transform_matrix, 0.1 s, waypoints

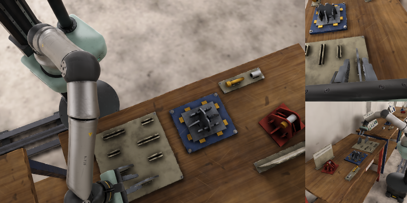R 628 -170 129, 37 61 -69, 85 -52 0, 28. Camera 693 -165 1045, -21 27 -94, 77 63 0
matrix: 0.361 0.855 0.373 0.628 0.594 -0.519 0.615 -0.170 0.719 0.000 -0.695 0.129; gripper: 0.028

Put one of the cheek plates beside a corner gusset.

matrix: 0.345 0.870 0.354 0.627 0.605 -0.494 0.625 -0.178 0.718 -0.001 -0.696 0.123
